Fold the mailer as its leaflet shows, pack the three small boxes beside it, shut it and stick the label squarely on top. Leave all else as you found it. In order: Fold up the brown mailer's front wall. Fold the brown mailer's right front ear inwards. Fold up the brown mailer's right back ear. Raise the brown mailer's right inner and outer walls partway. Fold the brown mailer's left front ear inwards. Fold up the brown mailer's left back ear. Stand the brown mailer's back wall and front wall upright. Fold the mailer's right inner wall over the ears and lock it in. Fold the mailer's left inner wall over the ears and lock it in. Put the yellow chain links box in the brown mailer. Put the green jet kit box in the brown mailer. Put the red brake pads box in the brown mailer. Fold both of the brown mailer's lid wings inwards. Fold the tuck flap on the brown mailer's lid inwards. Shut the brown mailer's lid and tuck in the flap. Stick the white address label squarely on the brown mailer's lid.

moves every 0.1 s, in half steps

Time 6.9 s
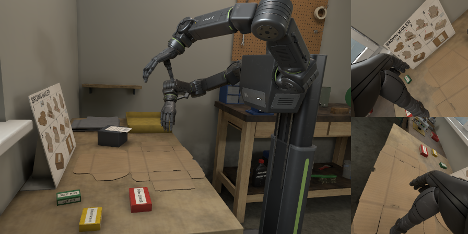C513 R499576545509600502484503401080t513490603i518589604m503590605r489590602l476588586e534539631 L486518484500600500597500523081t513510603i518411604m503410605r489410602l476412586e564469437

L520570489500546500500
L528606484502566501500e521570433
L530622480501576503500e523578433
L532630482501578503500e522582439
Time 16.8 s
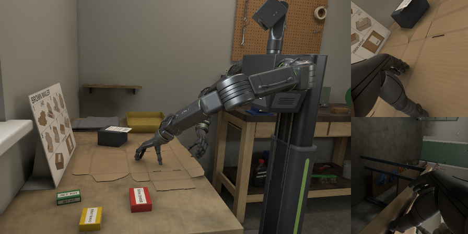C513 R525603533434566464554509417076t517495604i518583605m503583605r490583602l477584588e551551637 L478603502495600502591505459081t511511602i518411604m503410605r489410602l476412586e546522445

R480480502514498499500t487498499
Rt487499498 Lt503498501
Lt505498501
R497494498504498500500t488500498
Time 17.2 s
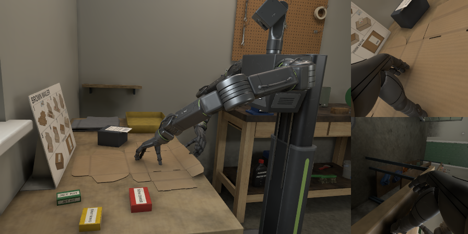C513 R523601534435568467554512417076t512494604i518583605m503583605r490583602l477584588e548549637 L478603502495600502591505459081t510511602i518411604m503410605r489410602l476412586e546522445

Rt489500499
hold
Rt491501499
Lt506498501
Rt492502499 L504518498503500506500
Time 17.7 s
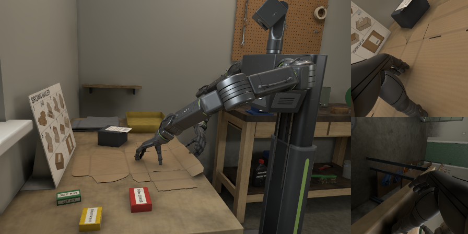C513 R523601534435569468555513417076t511494604i518583605m503583605r490583602l477584588e547549637 L478603502496600502591505459081t510510603i518411604m503410605r489410602l476412586e546522445

Rt492502500
Rt493502500
hold
Rt493502500 Lt506497501
Lt506496501
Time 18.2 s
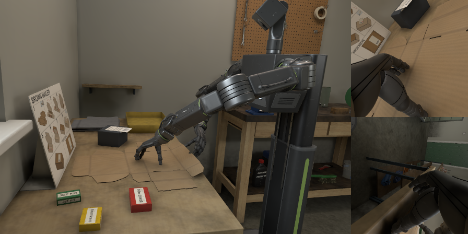C513 R523601534435569468555513417076t511495605i518583605m503583605r490583602l477584588e547549637 L478602502495600502591505459081t510511603i518411604m503410605r489410602l476412586e546522445

Rt494503499
Lt506495501
R499498497
Rt495501499 Lt506495501
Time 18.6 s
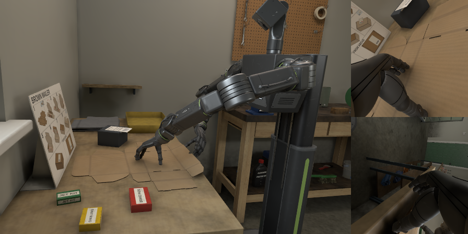C513 R523601534435569467555513417073t511497604i518583605m503583605r490583602l477584588e547549637 L478602502495600502591505459081t511509603i518411604m503410605r489410602l476412586e546522445

Rt495500500
Lt506497500
hold
Rt495499499
Rt496499499
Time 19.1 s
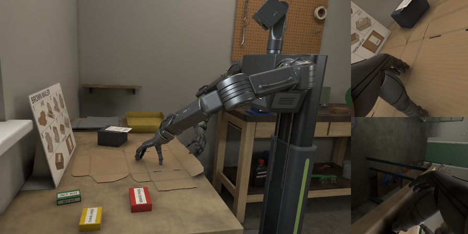C513 R523601534435569467555513417073t512497605i518583605m503583605r490583602l477584588e547549637 L478602502495600502591505459081t511510602i518411604m503410605r489410602l476412586e546522445

hold
Rt496498499
hold
hold
Rt495497499
hold
hold
Rt495497499
Rt495496499
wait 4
Rt495496499
hold
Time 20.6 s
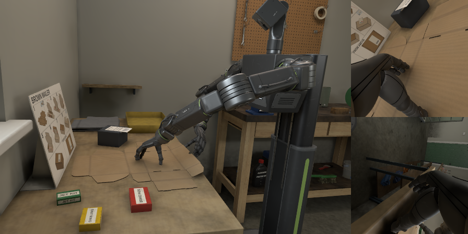C513 R523601533435569467555513418074t513496605i518583605m503583605r490583602l477584588e547548637 L478602502495600502591505459081t511510602i518411604m503410605r489410602l476412586e546522445

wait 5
Rt495496498
hold
hold
hold
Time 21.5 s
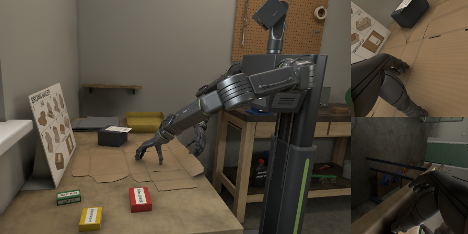C513 R523601533435569467555513418075t513495604i518583605m503583605r490583602l477584588e547548637 L478602502495600502591505459081t511510602i518411604m503410605r489410602l476412586e546522445

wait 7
Rt494497498
hold
hold
hold
hold
hold
Rt495497499
hold
hold
hold
Rt495498499
hold
Rt495499500
hold
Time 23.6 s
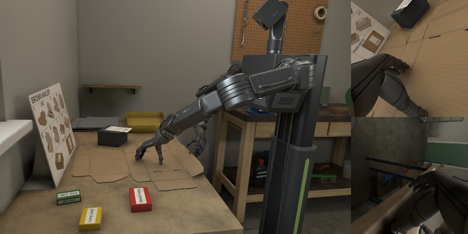C513 R523601534435568467555513418075t513495604i518583605m503583605r490583602l477584588e547548637 L478602502495600502591505459081t511510602i518411604m503410605r489410602l476412586e546522445

Rt495500500
hold
hold
hold
hold
Rt494499499
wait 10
R492494498511494502500
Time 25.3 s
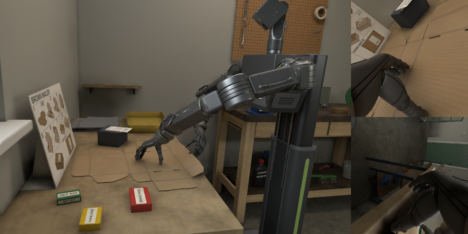C513 R523601534435568467555513417074t513496604i518583605m503583605r490583602l477584588e547548637 L478602502495600502591505459081t511510602i518411604m503410605r489410602l476412586e546522445

R486488496521490500500
R477480491532496498500
R472478488536504493500t492499499
R466478487538518487500
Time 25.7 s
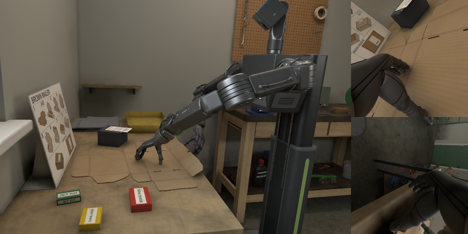C513 R521599534436572473557521420075t515496604i518583605m503583605r490583602l477584588e541547633 L478602502495600502591505459081t511509602i518411604m503410605r489410602l476412586e546522445

R463476488533528483500
R462474494515542470500t490500499
R461474500498552460500
R464480502481554457500
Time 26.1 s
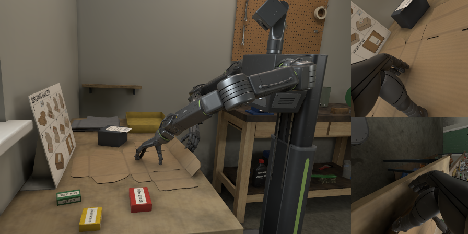C513 R515596533444582495544525414072t511498605i518583605m503583605r490583602l477584588e536547627 L478602502495600502591505459081t511508602i518411604m503410605r489410602l476412586e546522445

R467488501472550456500 Lt505498501
R470494499468546460500t496496499
R468498495468544460500t504498500
R453500489480534458500t507500501e489494491
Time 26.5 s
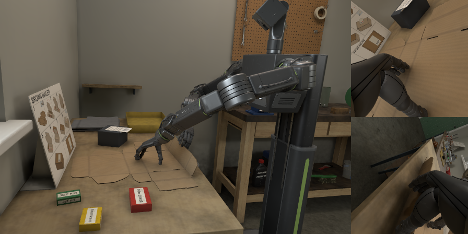C513 R512594533462592493525503403076t506495604i518583605m504583605r492587601l477584588e538547629 L478602502495600502591505459081t511508602i518411604m503410605r489410602l476412586e546522445

R436502483496522456500r497495501
R428510481506512455500r497494501
R431518480510506455500r495494501l500499500
R445526484511504462500r493494502
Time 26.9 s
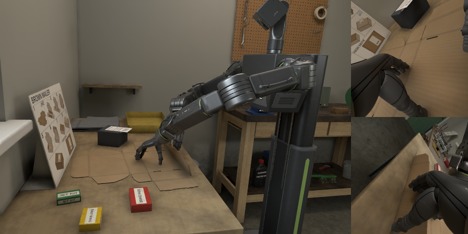C513 R504595530483598494517497401075t512495605i518583605m505583605r495586601l472585588e532546623 L478602502495600502591506459081t511507603i518411604m503410605r489410602l476412586e546522445

R460524493510506471500i500499500r494494502l505500500
R481486512507516481500t501506501i500496501m499498500r496496501l505498501
R497442537503530488500t501516502i500491502m500495501r497495501l502497501
R509418568501542491500t501529500i500485501m500491500
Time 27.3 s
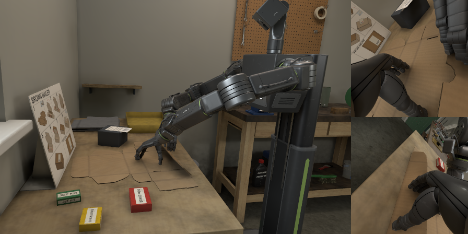C513 R500594531496600498511498401066t513501606i517579606m504582605r492584601l477582588e530545620 L478602502495600502591505459081t511508603i518411604m503410605r489410602l476412586e546522445

R524414590499546495500t501531497i500484500m500491500r498495501l500498501
R537432615499548495500t502533491i500482498m500489499
R544454626498546496500t502519493i500489498l500497502
R549478633498546496500t500501499i500499500m500498500l500498501
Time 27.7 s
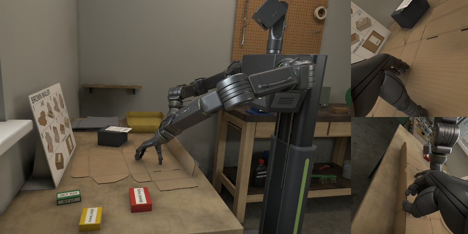C513 R504583546497600497487497401012t514539600i517558605m504569605r490579602l477580590e538537637 L478602502495600502591505459081t511508603i518411604m503410605r489410602l476412586e546521445

R550496629498544496500t499476505i500512501m500505500r500499500
R539504595500532496500t498464505i500518500m500509500
R523504555t499470502i500515499r500499500
R511502520501508498500t499482500
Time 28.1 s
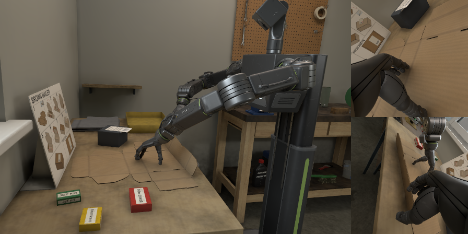C513 R510582563498600497468496405054t513508605i517574605m504576605r490579602l477577591e551527650 L478602502495600502591505459081t511508603i518411604m503410605r489410602l476412586e546522445

hold
Ri500501500
hold
hold
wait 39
